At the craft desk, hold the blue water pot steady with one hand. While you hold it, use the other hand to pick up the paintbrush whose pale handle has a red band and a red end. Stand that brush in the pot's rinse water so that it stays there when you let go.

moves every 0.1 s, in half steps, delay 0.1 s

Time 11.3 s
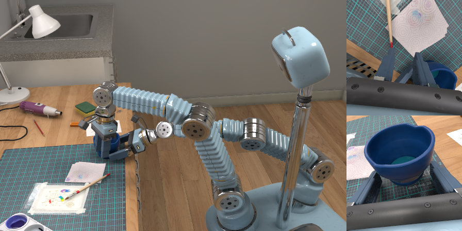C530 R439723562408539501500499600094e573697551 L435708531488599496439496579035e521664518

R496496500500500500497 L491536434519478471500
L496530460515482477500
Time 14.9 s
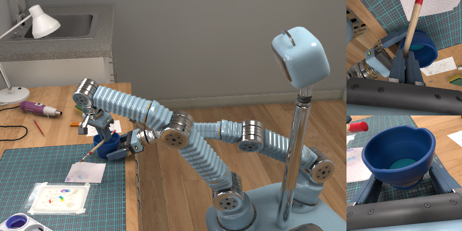C530 R438723562408539501501499600090e572700551 L439699552516594531415497553007e504672519

L519454615518484491500
L519458615520484489500
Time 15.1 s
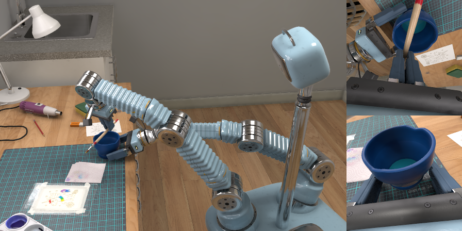C530 R438723562408539501501499600090e572700551 L441695563517591537412497548007e502673522

L521460615520482489500e479514523
L517468607520482489500
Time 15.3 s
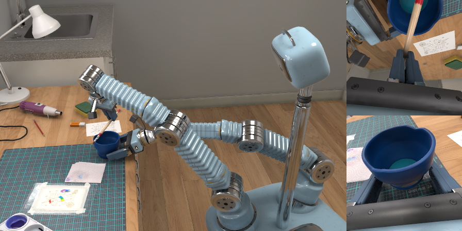C530 R438723562408539501501499600090e572700551 L443691575519588544410498543007e500674525

L514474589522482489500
L509484564520482491500
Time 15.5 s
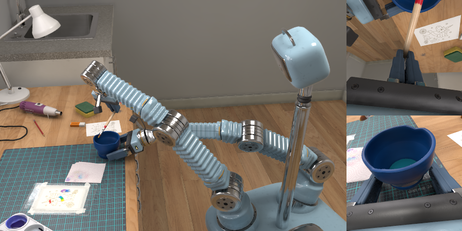C530 R438723562408539501501499600090e572700551 L444689583519586548408499539007e499676527

L506490538518484493500
L503494514
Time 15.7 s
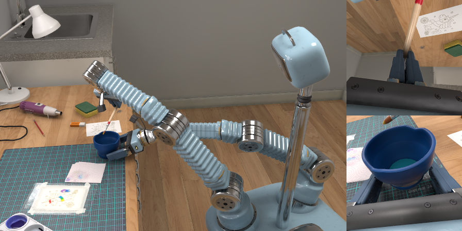C530 R438723562408539501501499600090e572700551 L445687591519580557405500532007e499675527

L502496502506496498500
hold
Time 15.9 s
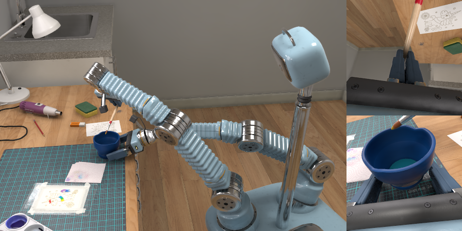C530 R438723562408539501501499600090e572700551 L445687592518578560404500529007e501674526

L502498498
hold
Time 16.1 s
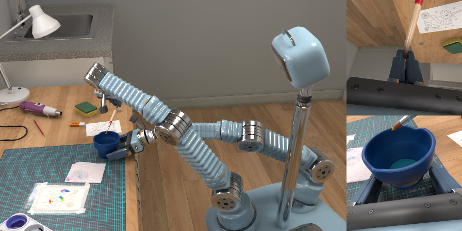C530 R438723562408539501501499600090e572700551 L445687592518578560404500529007e501674526

L500502492504500498500
L497512482510500496500
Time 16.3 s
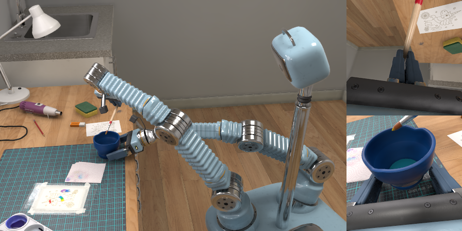C530 R438723562408539501501499600090e572700551 L445687592518578561404500529007e501674526

L491524470518500495500
L490532462524500493500
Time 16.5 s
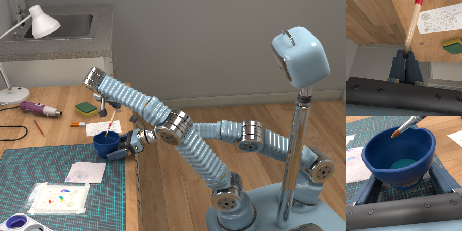C530 R438723562408539501500499600090e572700551 L444689590519575564404500529007e502673524

L490534460526500491500
L492530464524500493500
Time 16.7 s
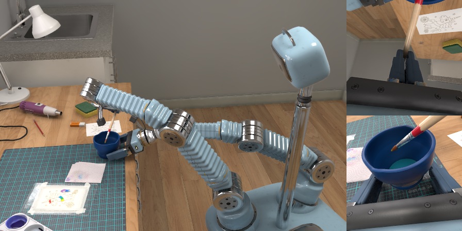C530 R438723562408539501500499600090e572700551 L443693586521568570404500529007e504672521

L493528470518500495500
L495524474512500497500
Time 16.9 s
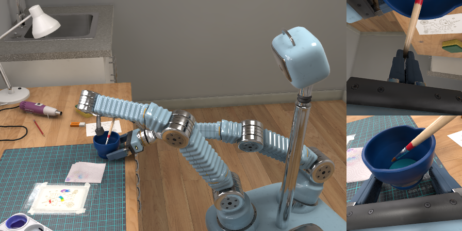C530 R438723562408539501500499600090e572700551 L442696583523562575404500529007e505671519

L497518482
L499512486
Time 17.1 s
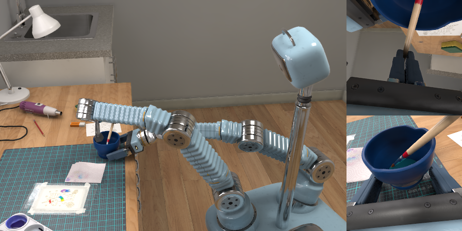C530 R438723562408539501500499600090e572700551 L442698581523559577404500529007e506671518

L500508490500500500518
hold
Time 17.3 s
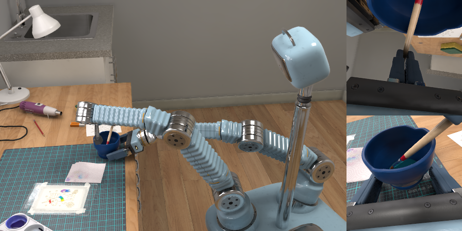C530 R438723562408539501500499600090e572700551 L441700580524559578404500529009e506671517

hold
L502496500
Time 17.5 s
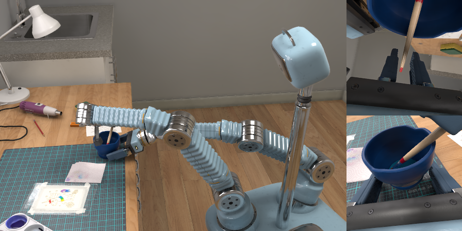C530 R438723562408539501500499600090e572700551 L441701579524558578404500529025e506671517

hold
hold
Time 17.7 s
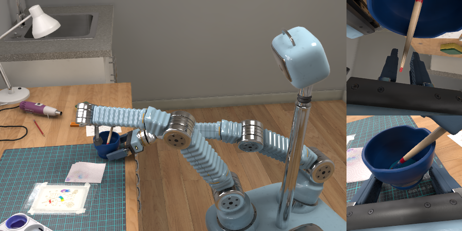C530 R438723562408539501500499600090e572700551 L441701579524558578404500529025e506671517

L501488486498502502500
L499482470494504506500
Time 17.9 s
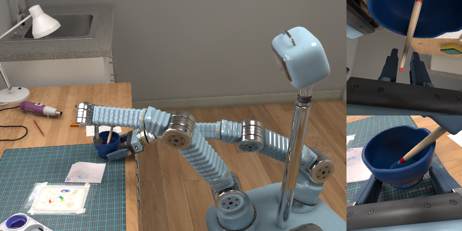C530 R438723562408539501500499600090e572700551 L441701579524558578404500529025e506671517

L500484460481512517500
L502494460469520529500
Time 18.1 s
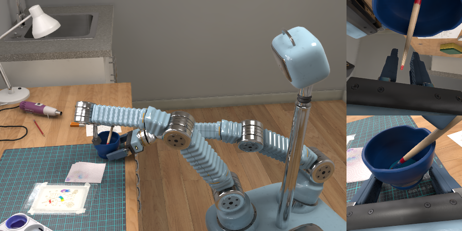C530 R438723562408539501500499600090e572700551 L441699576524561575405499531025e505672517

L504500462463524534500
R502496498500500500504 L504502460460526536500
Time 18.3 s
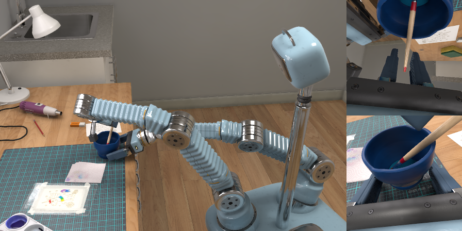C530 R438723562408539501500499600090e572700551 L441699572522572566408493539025e505672518

L504502460460526536500
R504496498 L502502460458526538500
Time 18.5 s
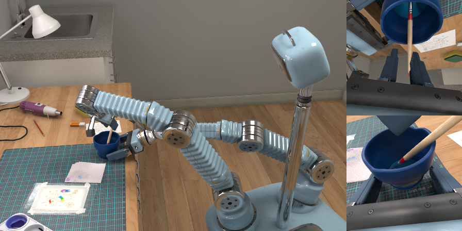C530 R438724562408539501501499600094e572700551 L441699568518582554413487548025e506671518

R512494501 L502504460458524536500
R526492501 L502502462458524536500
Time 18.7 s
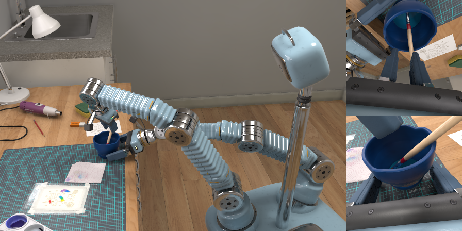C530 R438724562408539501501499600094e572700551 L441700564511591540419484557025e508670519

R554482500 L502504464460526536500
R580472499 L502502464460526536500
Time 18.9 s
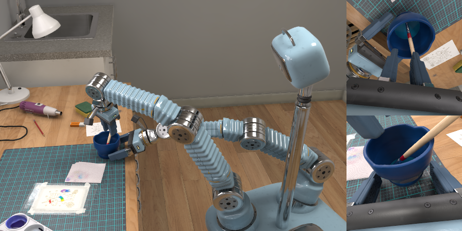C530 R440723562408539501500499600094e573697551 L441701561502596527426483565025e511668520

R590462498 L499502466458526536500
R586462498 L497502468458524538500
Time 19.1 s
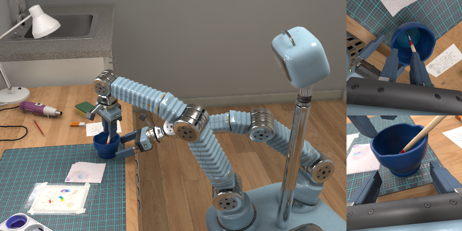C530 R449720562408538501500499600094e580688552 L441701557492599514435484574025e515666520

R570462499 L497502472458526538500
R552468500 L497500476460524536500
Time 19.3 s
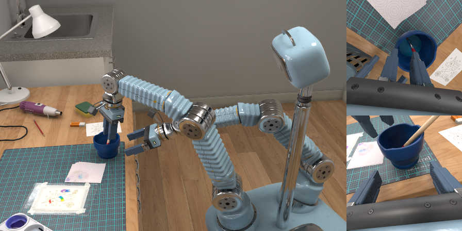C530 R457716562408538501500499600094e588680554 L440702554480598502443487581025e520664519

R528480501 L497500482465522533500
R512490501 L497500488471518529500
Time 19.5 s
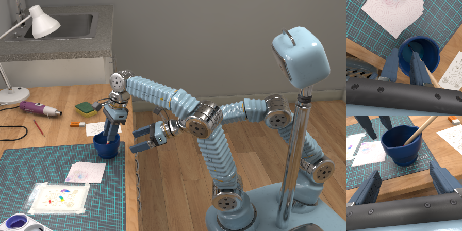C530 R460714562408538501500499600094e593676554 L440702553471595493450491586025e525662519

L498498492477516521500
L498496496483512515500
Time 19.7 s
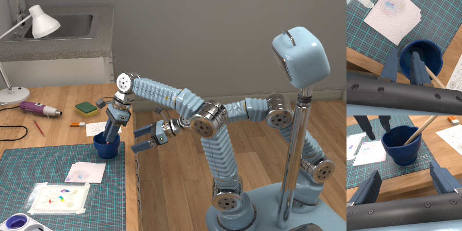C530 R462713562408539501500499600094e594675554 L439703551459590484457496590025e529661518

hold
L502496498496502504500
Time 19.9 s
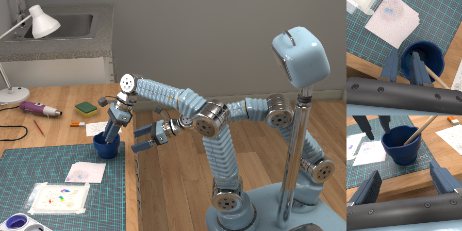C530 R462713562408539501500499600094e594675554 L438703551454587481461500592025e531661518

hold
hold
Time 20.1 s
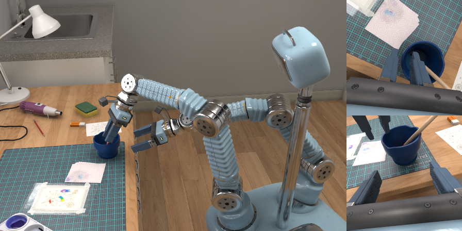C530 R462713562408539501500499600094e594675554 L439703551454587481461500592025e532661518

hold
L502516498502498500500
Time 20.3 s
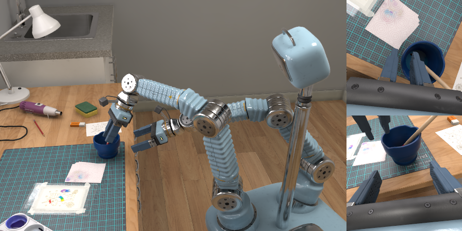C530 R462713562408539501500499600094e594675554 L439703551454587480461500592025e532661518

L502534498
L502544498
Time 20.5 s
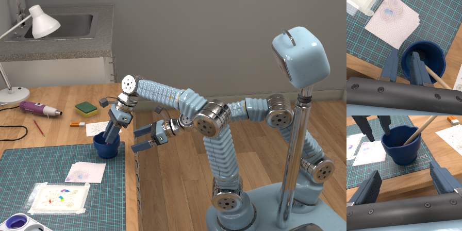C530 R462713562408539501500499600094e594675554 L439705551454587481461500592025e532661518

L502538500e504498506
L502526500
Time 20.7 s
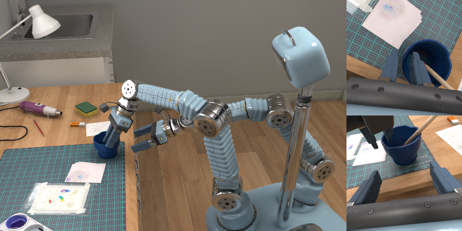C530 R461713562408539501500499600094e594675554 L439710551454587481461500592025e532661518

L502516498
L504506498
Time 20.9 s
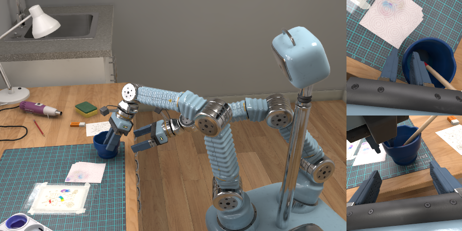C530 R461713562408539501500499600094e594675554 L439712551454587481461500592025e533660518

hold
L502496500
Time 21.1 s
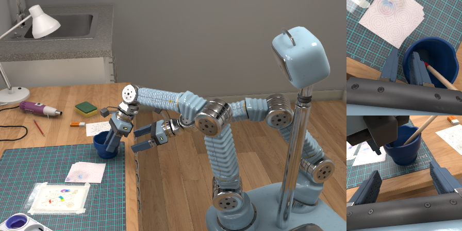C530 R461713562408539501500499600094e594675554 L439713551454587481461500592025e533660518

L502496500500500500474
hold
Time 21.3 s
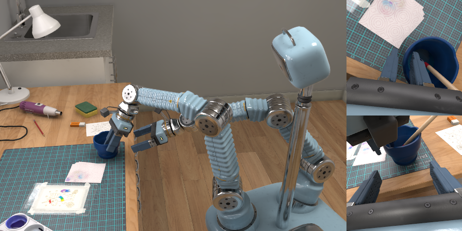C530 R462713562408539501500499600094e594675554 L439713551454587481461500592023e533660518

hold
hold
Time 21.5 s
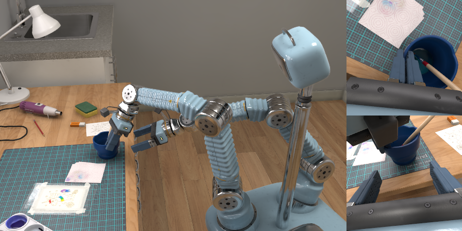C530 R461713562408539501500499600094e594675554 L439713551454587481461500592007e533660518

hold
hold
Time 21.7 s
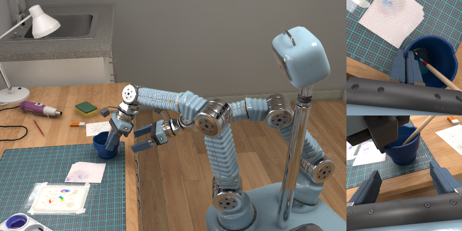C530 R461713562408539501500499600094e594675554 L439713551454587481460499592006e533660518

L502496498
L500486498
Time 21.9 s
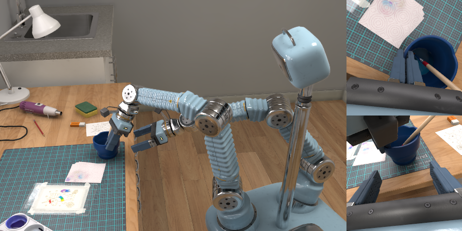C530 R461713562408539501500499600094e594675554 L439713551454587481460499592006e533660518

L498472498
L490456494
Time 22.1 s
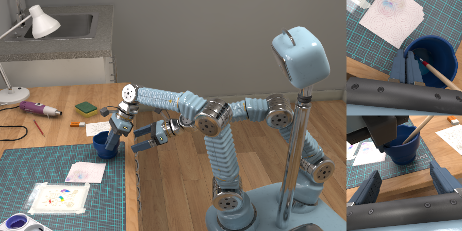C530 R461713562408539501500499600094e594675554 L439713551454587481461500592006e533660518

L479448485
L457450470
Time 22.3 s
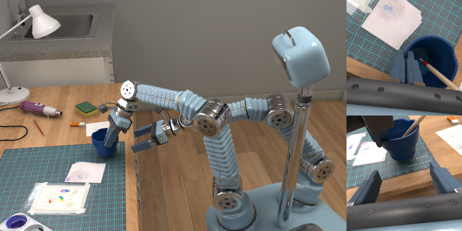C530 R462713562408539501500499600094e594675554 L437708550454587481461500592006e532661518

L438456459
L420470449
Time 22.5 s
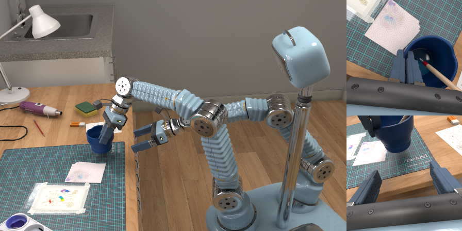C530 R462713562408539501500499600094e594675554 L432703547455587481461500592006e529661518

L408480440
L403492436
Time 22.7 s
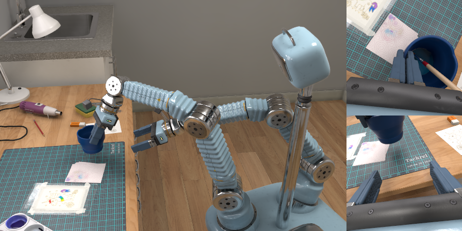C530 R462713562408539501500499600094e594675554 L424701542455587481461500592006e524663519

L405502438
L412512442
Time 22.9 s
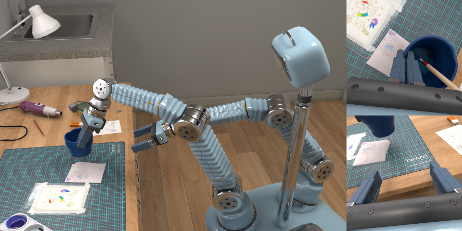C530 R461713562408539501500499600094e594675554 L414701536455587481461500592006e516666519

L420522447
L438530459
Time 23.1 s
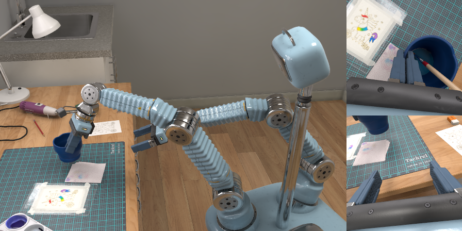C530 R461713562408539501500499600094e594675554 L406703530455587481461500592006e509669520

L455536470
L475536483
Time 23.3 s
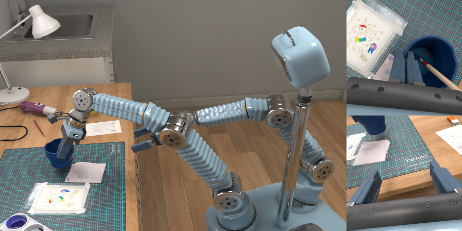C530 R461713562408539501500499600094e594675554 L401705527455587481460500592006e503673520

L488530492
L496520496
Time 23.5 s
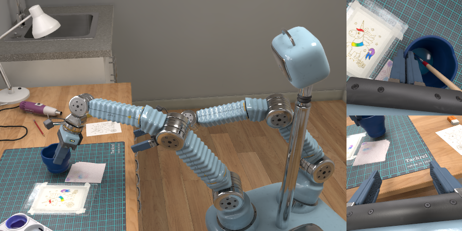C530 R461713562408539501500499600094e594675554 L397710525454587481461500592006e501674519

L500512496
L502504498
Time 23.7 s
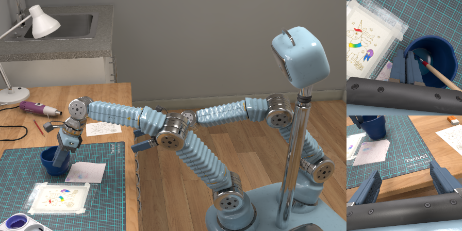C530 R461713562408539501500499600094e594675554 L397712525454587481461500592006e501674519

L504498500500500500520
L502498500500500500500
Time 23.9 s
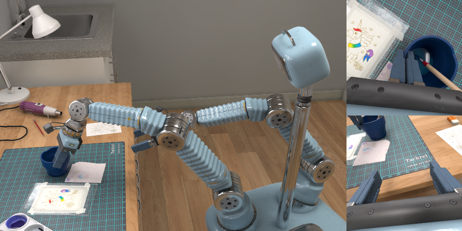C530 R462713562408539501500499600094e594675554 L397713524454587481461500592006e501674519

hold
hold
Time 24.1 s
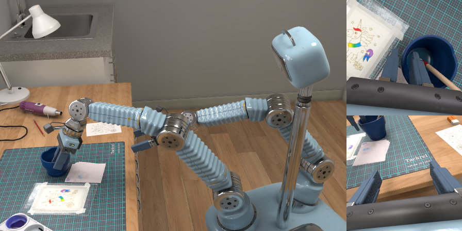C530 R461713562408539501500499600094e594675554 L397713525454587481461500592024e501674519

hold
hold
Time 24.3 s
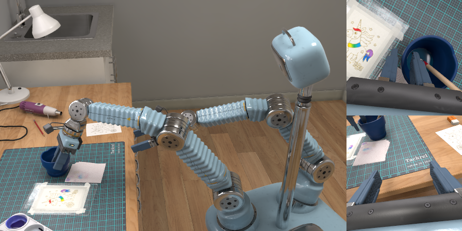C530 R461713562408539501500499600094e594675554 L396713524454587481461500592026e501674519

L504472500
L506446500
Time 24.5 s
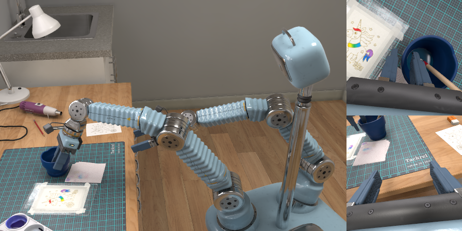C530 R461713562408539501500499600094e594675554 L396713524454587481461500592026e501674519

L510412498
L520396499
